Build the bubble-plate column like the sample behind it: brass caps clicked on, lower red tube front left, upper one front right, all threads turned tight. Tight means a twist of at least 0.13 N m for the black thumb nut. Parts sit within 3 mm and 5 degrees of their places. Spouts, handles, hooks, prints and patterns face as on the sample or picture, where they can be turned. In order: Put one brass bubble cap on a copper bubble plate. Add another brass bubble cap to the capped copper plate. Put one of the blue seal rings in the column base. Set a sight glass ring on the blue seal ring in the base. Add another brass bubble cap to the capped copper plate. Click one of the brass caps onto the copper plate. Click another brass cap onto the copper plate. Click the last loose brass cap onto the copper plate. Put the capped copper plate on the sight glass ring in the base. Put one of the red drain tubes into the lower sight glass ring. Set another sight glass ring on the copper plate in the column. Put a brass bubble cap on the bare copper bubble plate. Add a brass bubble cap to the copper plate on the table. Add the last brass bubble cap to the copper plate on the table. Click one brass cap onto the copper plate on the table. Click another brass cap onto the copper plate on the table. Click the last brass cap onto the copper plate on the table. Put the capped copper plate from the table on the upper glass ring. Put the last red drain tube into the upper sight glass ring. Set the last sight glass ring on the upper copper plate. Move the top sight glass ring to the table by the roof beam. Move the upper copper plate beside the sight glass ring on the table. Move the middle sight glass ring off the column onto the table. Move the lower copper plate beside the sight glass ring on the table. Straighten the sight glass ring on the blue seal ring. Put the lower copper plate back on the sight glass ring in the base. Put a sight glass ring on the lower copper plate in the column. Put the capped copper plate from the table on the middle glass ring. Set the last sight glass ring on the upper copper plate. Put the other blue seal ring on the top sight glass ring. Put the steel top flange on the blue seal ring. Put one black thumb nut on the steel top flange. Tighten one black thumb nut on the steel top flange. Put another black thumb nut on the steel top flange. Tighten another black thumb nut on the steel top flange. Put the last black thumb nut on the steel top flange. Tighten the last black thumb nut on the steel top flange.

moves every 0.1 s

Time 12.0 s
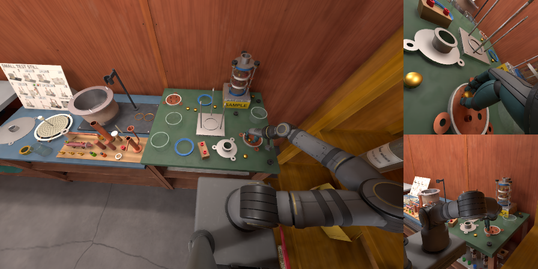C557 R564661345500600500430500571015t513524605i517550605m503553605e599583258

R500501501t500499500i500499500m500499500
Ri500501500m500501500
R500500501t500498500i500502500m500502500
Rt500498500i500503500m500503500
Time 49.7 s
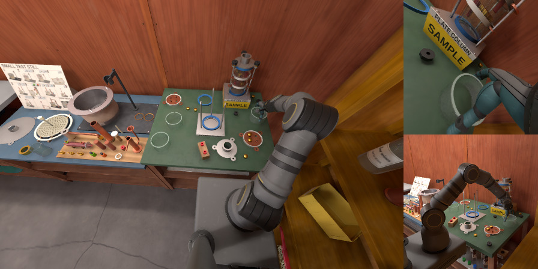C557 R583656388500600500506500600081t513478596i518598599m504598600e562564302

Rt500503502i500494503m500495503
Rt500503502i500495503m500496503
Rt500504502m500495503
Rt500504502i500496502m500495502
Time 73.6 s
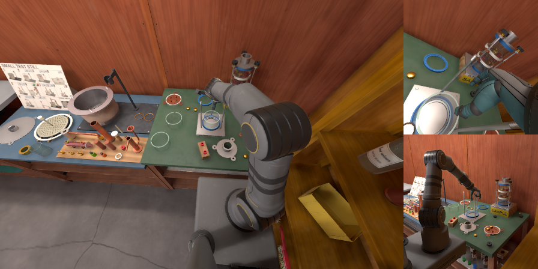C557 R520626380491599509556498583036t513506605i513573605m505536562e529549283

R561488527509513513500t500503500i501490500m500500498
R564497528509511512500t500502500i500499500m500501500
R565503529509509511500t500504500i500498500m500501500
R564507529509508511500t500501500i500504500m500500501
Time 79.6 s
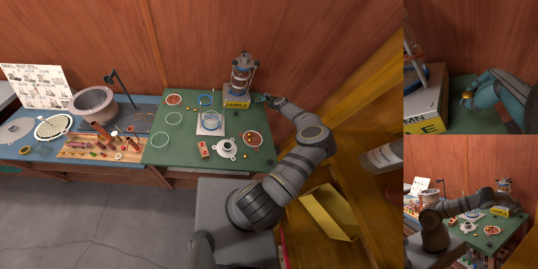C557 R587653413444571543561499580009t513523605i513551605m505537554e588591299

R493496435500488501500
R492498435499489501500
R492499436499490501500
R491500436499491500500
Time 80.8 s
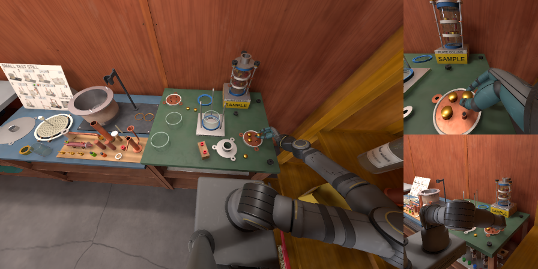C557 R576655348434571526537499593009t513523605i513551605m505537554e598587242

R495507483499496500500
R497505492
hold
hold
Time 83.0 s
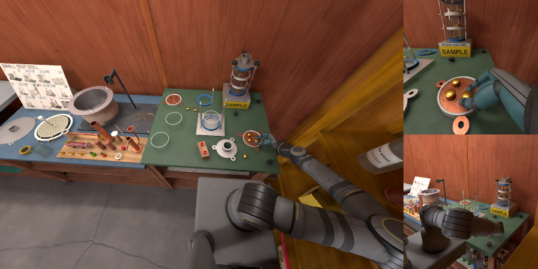C557 R575662345433571524533500594010t514522605i513552606m505538553e599592240

Rt500499500i500501500
Rt500498500i500502500
R500499501t500498500i500502500
R500498501t500495500i500507500m500500501
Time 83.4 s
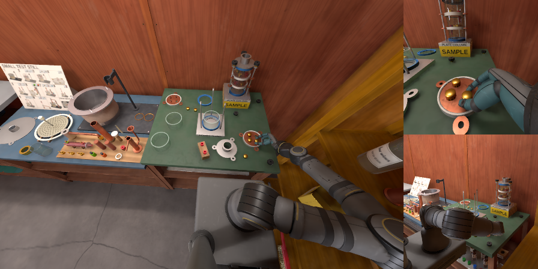C557 R575662345433571524533500594013t514520605i513554606m505538553e599592240

R500493501i500508500m500501503
R500490500t499498500m500500505
R500488500m500500505
R500490500m500500505
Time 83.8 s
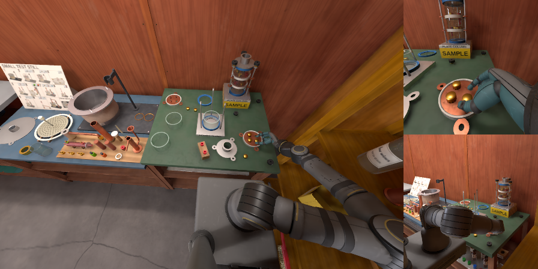C557 R575659344433571524533500594021t513517605i513561606m505538557e598590240

R500493501m500499504
Rm500499503
Rm500499502
hold
Rm500500501
hold
Rt499495501i500507500m500501505
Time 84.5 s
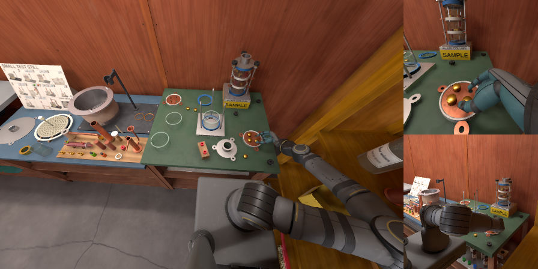C557 R575657345433571524533500594020t513517605i513562606m505537562e598589239

Rt499479500i501524497m499510521
Rt499464493i503538490m498539534
Rt499462487i504536487m498566525
Rt499471485i503527486m499564507
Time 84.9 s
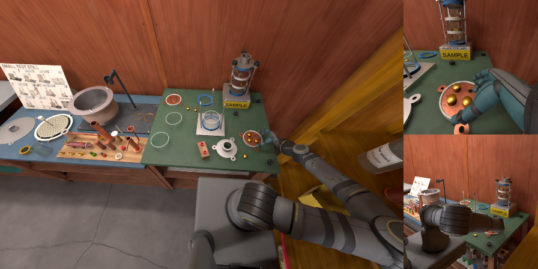C557 R575657345433571524533500594081t512485601i515596598m504569597e598589239

Rt500484489i502514491m500541494
Rt501493494
Rt501497497
Rt501501501i501498502m500498502
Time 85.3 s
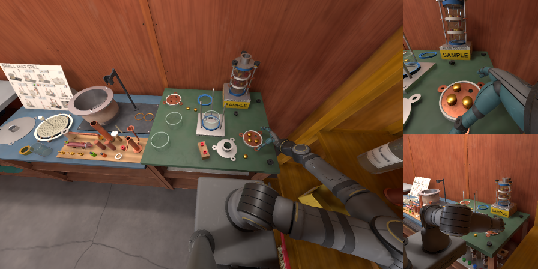C557 R575657345433571524533500594081t512469590i517610590m504610591e598589239

R500494501500499499500t500508506i501492507m500491507
R500490501499497497500t500511508i500489509m500488509
R499489501498492493500t500510507i500488509m500488509
R499493501497488490500i500486508m500488507
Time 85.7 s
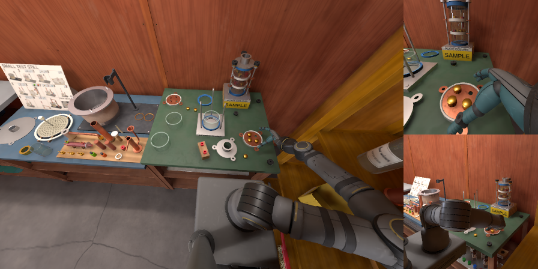C557 R575655345435573521530500595081t512479597i518600598m504599600e597586240

R498497502497485487500t500504502i500486507m500488505
R499499502497485486500t500504502i500486505m500488503
R498499502498485486500t500505503i500489503m500489502
R498499501498485486500t500507504i500491501m500490501
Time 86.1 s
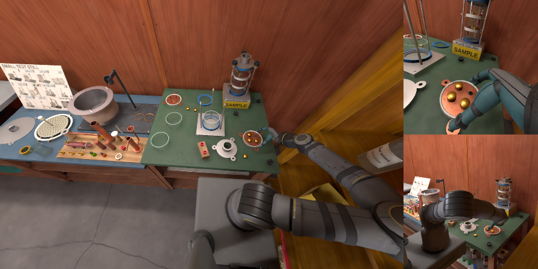C557 R574654344447585506510500600081t513485601i518582606m504583605e596580246

R498499501499485486500t500507503i500490500m500488500
R497500501500485485500t500510503i500489500m500488500
R498500501501485485500t500511502i500490500m500488500
R498500501501485486500t500512501i500489500m500488500
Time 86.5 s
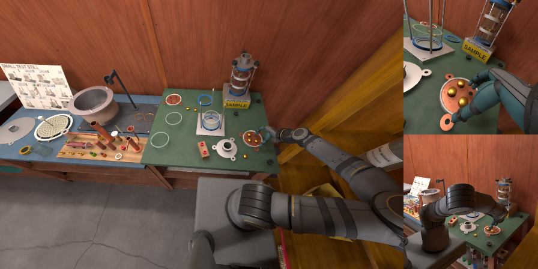C557 R574654344461592498494499600064t513495604i518571606m504571605e595576250

R498499500501485486500t500512500i500490500m500493500
R497499500502484486500t500510500i500495500m500495500
R497499500503484486500t500510500i500496500m500496500
R497500500504484486500t500511500
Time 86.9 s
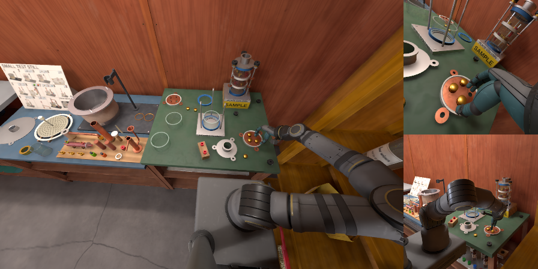C557 R574654344480598495472500596040t513509605i518562606m504562605e594574252

R498500500504485487500t500506500m500499500
R498500499505485487500i500497499m500498499
R498501500505487489500t500501500i500500499m499500500
R498502500504489491500i500499500
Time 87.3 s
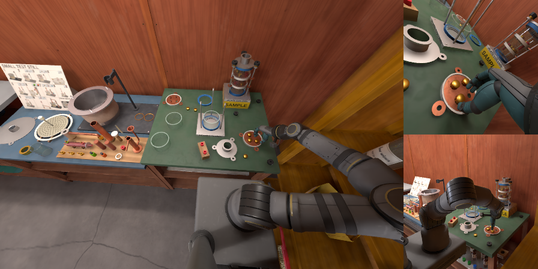C557 R574655344496600499456500590033t513514605i518560605m503560605e593572253

R499502500503494494500t500504499i500499500m500499500
R500501500501497497500i500501500m501500500
Rt500503500i500501500
Rm500501500
hold
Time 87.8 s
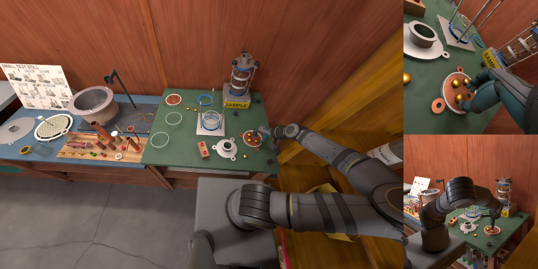C557 R574655344500600500452500588030t513518605i518560605m504561605e593572253

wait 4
Rt500505500i500496500m500495500
hold
Rt500505500i500495500m500495500
Rt500505500i500495500m500495500
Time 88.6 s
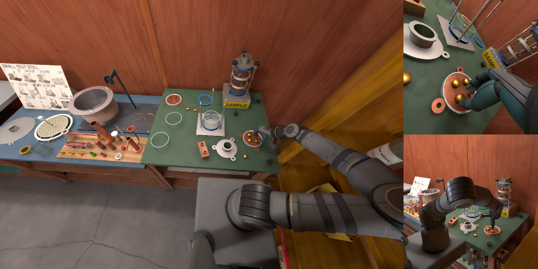C557 R574655344500600500452500588023t513522605i518557605m504557605e593572253

Rt500504500i500495500m500495500
Rt500505500i500495500m500495500
Rt500505500i500495500m500495500
Rt500505500i500495500m500495500
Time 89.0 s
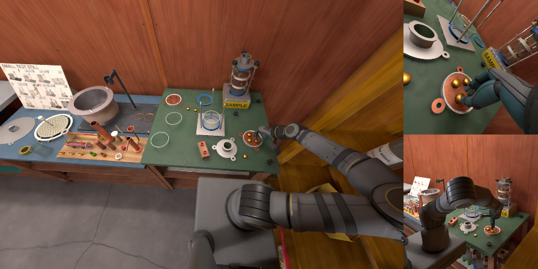C557 R574655344500600500452500588010t513528605i518551605m504551605e593572253

Rt500505500i500495500m500495500
Rt500505500i500495500m500495500
Rt500505500i500495500m500495500
Rt500504500i500496500m500497500
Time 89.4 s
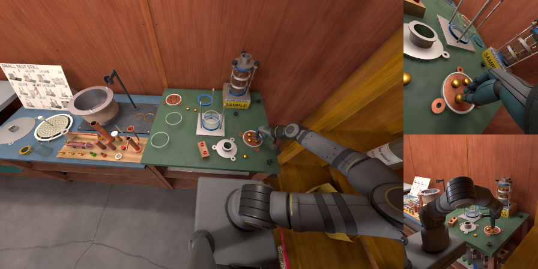C557 R574655344500600500452500588000t513533605i518545606m504545605e593572253

Rt500505498i500496499m500498499
Rt500505498i500496498m500498499
Rt500505498
Ri500496499
hold
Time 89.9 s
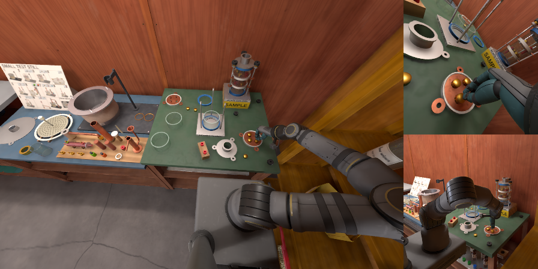C557 R574655344500600500452500588000t513536604i518543605m504542605e593572253

Ri499496499
R500502500
R500507500
R500511500
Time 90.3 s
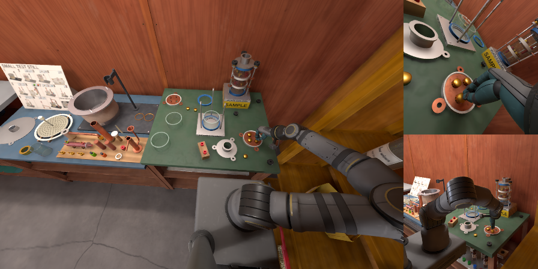C557 R574656344500600500452500588000t512535604i518543606m504542605e593572253

R500513500
R500512500
R500510500
R500511500
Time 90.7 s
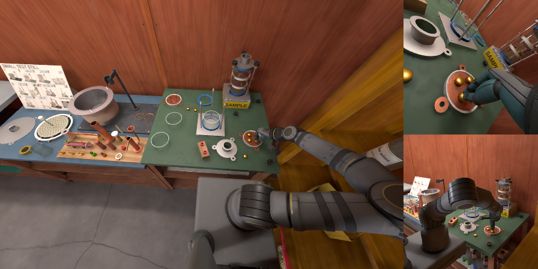C557 R574658344500600500452500588000t512536604i518543606m504542605e594573255

hold
hold
hold
R500503500
R499496501
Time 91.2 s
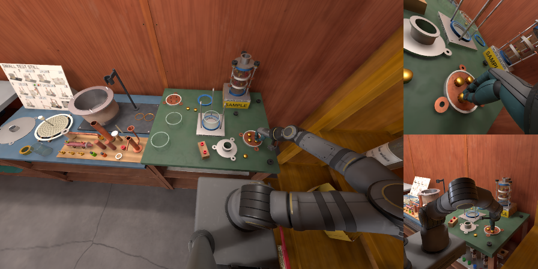C557 R574658344500600500452500588000t512535604i517543606m504542605e594573255

R490493502
R480492503
R475496503m500499500
R477502504
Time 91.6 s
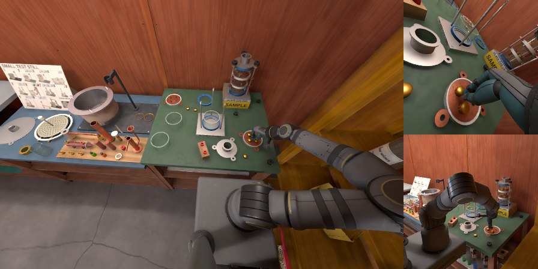C557 R567656344500600500452500588000t512535604i517543606m503542605e591570256

R485507503
R493511502
R498512500
R500512500
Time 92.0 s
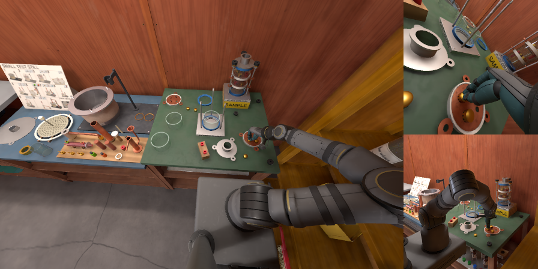C557 R564658345500600500452500588000t512535604i517543605m503542605e590568260

R500512500
hold
hold
R500504500
R501497501
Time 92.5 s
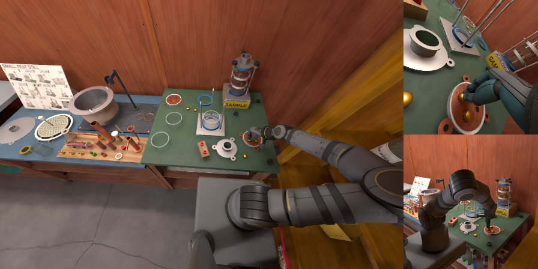C557 R564658346500600500452500588000t512535604i517542605m503542605e590568260

R502493510
R503492519
R503495525
R503502524
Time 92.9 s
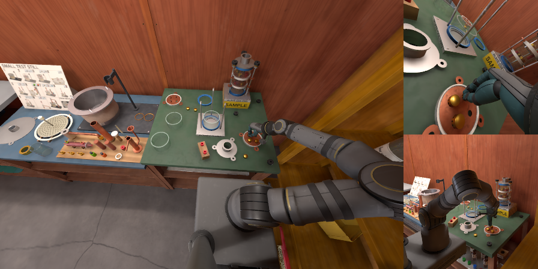C557 R565656351500600500452500588000t512535604i517543605m503542605e591569263

R503507516
R502511508
R501512502
R500512500
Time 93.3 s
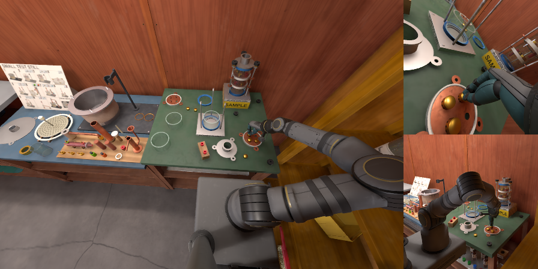C557 R566658354500600500452500588000t512535604i517542605m503541605e592571267

R500512500
hold
hold
R501505500
R501499500
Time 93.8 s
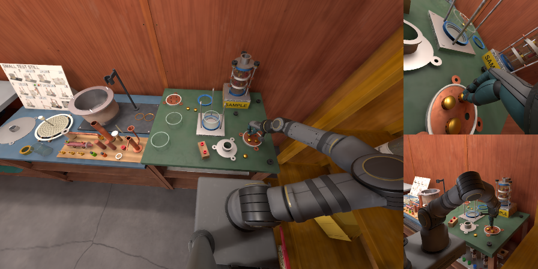C557 R566659355500600500452500588000t512535604i517542605m503541605e592570268

R500494500
R500490500
hold
R500495500
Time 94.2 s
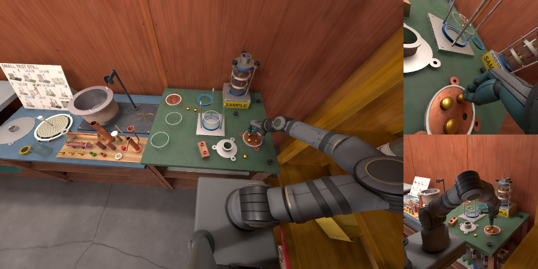C557 R565656354500600500452500588000t512535604i518543605m503542605e591569266

hold
hold
hold
R500493500500503500500t501504499i500498499m500501500e498497496
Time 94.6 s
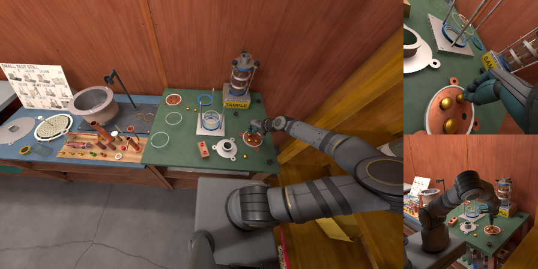C557 R566656354500600500452500588000t512535604i518543605m503542605e591569266

R500485500500506500500t500487503i501515503m499517503e492490493
R501481500501512499500t500458499i502541499m499545499
R501482501501517499500t500439488i500562486m500561488
R501486501501521499500t499448484i499548485m501547487
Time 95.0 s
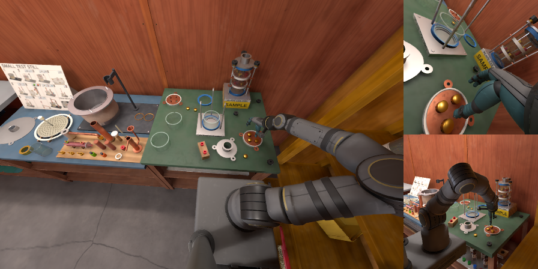C557 R566649354501600501466500594081t512490603i519590602m503591602e585563264

R502489501500523499500t499469485
R502492501500523499500t501488491i499511492m501511493
R502493500500522499500m500506496
R502494500500522499500
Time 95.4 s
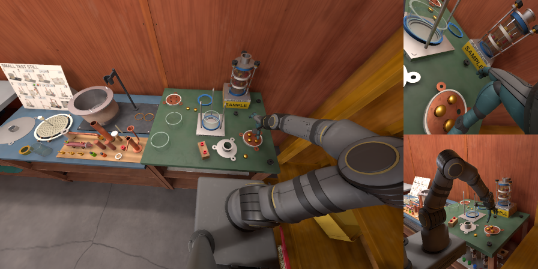C557 R567646354502600500493500600081t513471591i517608591m504608593e570552266

R502495500500522499500
R502497500500521499500
R502498500500519499500
R502498500500517499500
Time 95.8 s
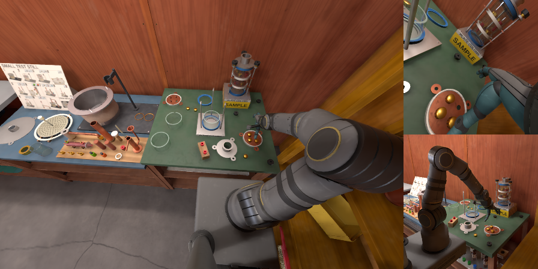C557 R567645354503600500516500599081t513470590i517608591m503609592e553546271

R502497500500516499500
R501496501500515499500
R501497500500516499500
R502498500500518499500
